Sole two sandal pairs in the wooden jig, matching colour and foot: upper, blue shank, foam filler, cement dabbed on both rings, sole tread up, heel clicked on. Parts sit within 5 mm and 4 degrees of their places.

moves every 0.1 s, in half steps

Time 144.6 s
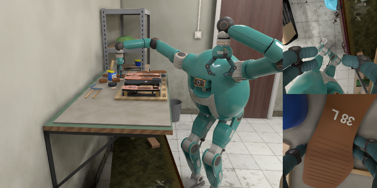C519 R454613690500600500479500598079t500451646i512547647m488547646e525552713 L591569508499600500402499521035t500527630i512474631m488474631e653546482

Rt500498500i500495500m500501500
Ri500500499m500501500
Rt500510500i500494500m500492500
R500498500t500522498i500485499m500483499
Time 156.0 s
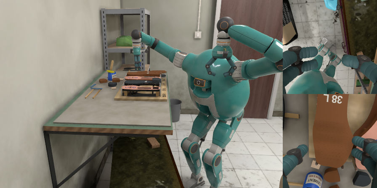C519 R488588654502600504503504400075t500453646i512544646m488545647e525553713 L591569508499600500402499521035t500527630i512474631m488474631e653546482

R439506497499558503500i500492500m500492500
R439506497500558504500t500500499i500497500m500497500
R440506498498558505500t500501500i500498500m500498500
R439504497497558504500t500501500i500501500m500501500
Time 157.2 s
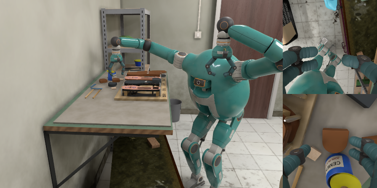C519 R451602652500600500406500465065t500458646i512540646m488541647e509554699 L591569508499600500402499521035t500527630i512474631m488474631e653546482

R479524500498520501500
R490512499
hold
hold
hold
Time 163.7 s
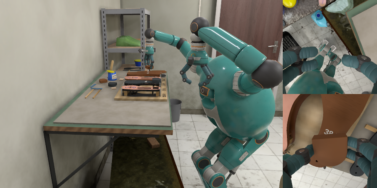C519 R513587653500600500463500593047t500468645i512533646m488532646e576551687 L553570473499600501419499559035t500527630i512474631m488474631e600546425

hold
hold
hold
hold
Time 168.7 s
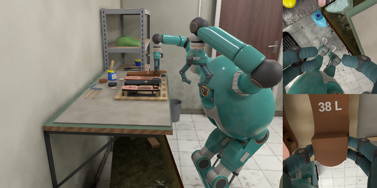C519 R525596651500600501510499599048t500468645i512533646m488533646e589550689 L553569473499600501419499559035t500527630i512474631m488474631e600546425

hold
hold
Rt500517495i500486497m500486497
R500498500t500499500i500499500m500499500
Rt500499500i500501500m500501500
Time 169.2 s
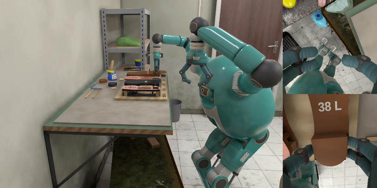C519 R525596651500600500511500599051t500466645i512534647m488534647e589550689 L553569473499600501419499559035t500527630i512474631m488474631e600546425

Rt500498500i500503500m500503500
R500492500t500498500i500504500m500504500
R500486500t500494500i500506500m500506500
R500474500i500504500
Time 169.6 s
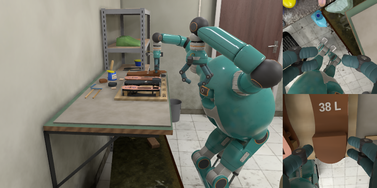C519 R525593651500600500511500599060t500461645i512539647m488538647e589550689 L553569473499600501419499559035t500527630i512474631m488474631e600546425

R500466500m500503500
R500470500
R500480500
R500490500
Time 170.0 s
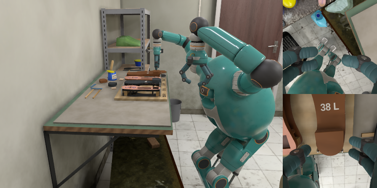C519 R525588651500600500510500599064t500459645i512540647m488540647e588550688 L553569473499600501419499559035t500527630i512474631m488474631e600546425

hold
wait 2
Rt500498501i500502500m500502500
Rt500490503i500510502m500510502
Rt500478503i500521502m500521502
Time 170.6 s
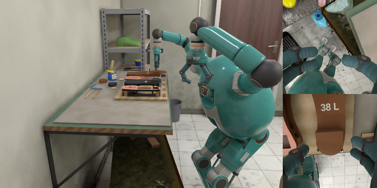C519 R525588651500600500510500599077t500452647i512546648m488546648e587550688 L553569473499600501419499559035t500527630i512474631m488474631e600546425

Rt500474501i500529500m500528500
Rt500478498i500520499m500520499
Ri500514498m500514498
Rt500492498
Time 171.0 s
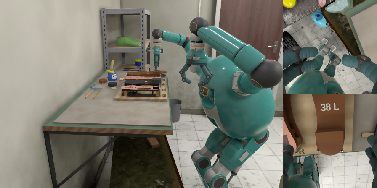C519 R525588651500600500510500599126t500427646i512572647m488572647e587550688 L553569473499600501419499559035t500527630i512474631m488474631e600546425

Rt500496499
Rt500499500
Rt500501500 B499498503
B498492510
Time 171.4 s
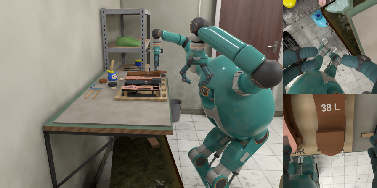C519 R525587651500600500510500600126t500425646i512574647m488574647e587550689 L554569473499600501419499559035t500527630i512474631m488474631e600546425

B496484521
B495477531
B493472538
B493469541
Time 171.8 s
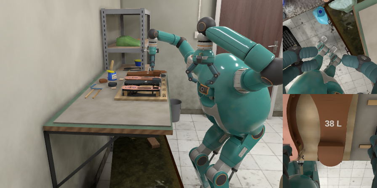C519 R516588651500600500500500600126t500425646i512574647m488574647e576550694 L563569477499600501414499550035t500527630i512474631m488474631e612546433

B493469540
B494473536
B495479529
B497487519
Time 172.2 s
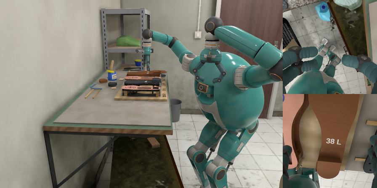C519 R507588651500600500490500600126t500425646i512574647m488574647e561550700 L571569483499600501409499541035t500527630i512474631m488474631e626546444

B498494508
B497495507
B494489516
B491480529
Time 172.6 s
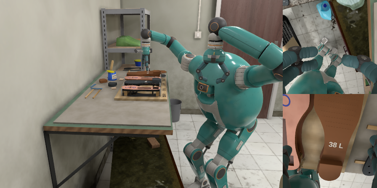C519 R505587650500600500486500599126t500425646i512574647m488574647e557550701 L575570484499600501407499538035t500527630i512474631m488474631e630546448

B488473538
B486470543
B485470543
B487473538
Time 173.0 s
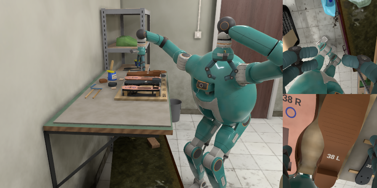C519 R497588649500600500474500596126t500425646i512574647m488574647e543550705 L588569493499600501403499526035t500527630i512474631m488474631e647546463

B490478530
B494486519
B497494509
B496495510
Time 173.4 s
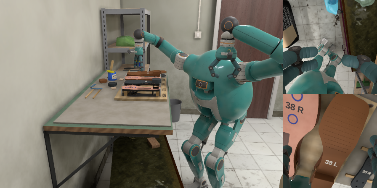C519 R493588648500600500469500595126t500425646i512574647m488574647e535550707 L592569497499600500402499521035t500527630i512474631m488474631e654546472

B490488521
B483479535
B479472544
B478470548
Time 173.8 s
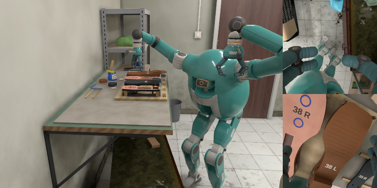C519 R490587646500600500458500591126t500425646i512574647m488574647e526550709 L604569507499600500400499510035t500527630i512474631m488474631e667546486

B479472545
B483478536
B489486523
B496494509
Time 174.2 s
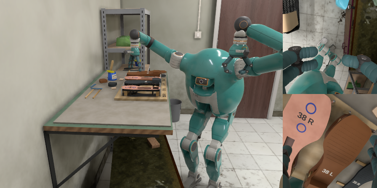C519 R486588644500600500450500587126t500425646i512574647m488574647e515550709 L614569516499600500400499500035t500527630i512474631m488474631e679546503

hold
hold
hold
hold
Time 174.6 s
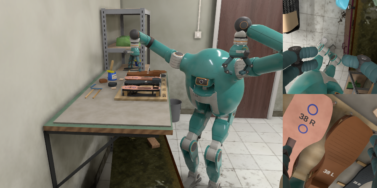C519 R486588643500600500450500587126t500425646i512574647m488574647e515550709 L613569515499600500400499500035t500527630i512474631m488474631e679546503

hold
hold
R499500498
R491500496500498500500
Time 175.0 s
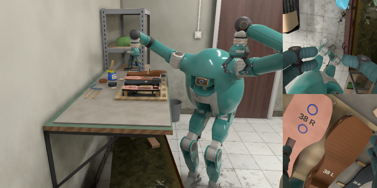C519 R486588643500600500450500587126t500425646i512574647m488574647e515550709 L613569515499600500400499500035t500527630i512474631m488474631e679546503

R480502493498496501500
R459506484496494502500
R441508475495492503500
R424510469496490505500
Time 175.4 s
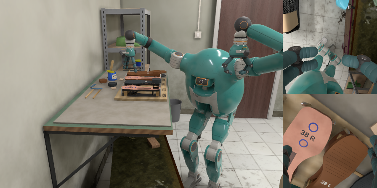C519 R476589639498600497446502584126t500425646i512574647m488574647e511550706 L613569515499600500400499500035t500527630i512474631m488474631e679546504

R415512464494488506500
R411512462492486507500
R409514463492486507500
R409522463495486507500
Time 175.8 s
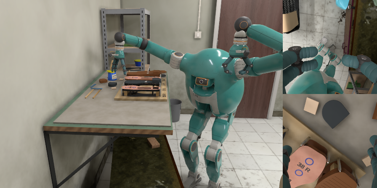C519 R456592630496600491437504578126t500425646i512574647m488574647e502551696 L613569515499600500400499500035t500527630i512474631m488474631e679546504

R412528464495486507500
R414532463495488507500
R412532464493488508500
R412534464493488508500
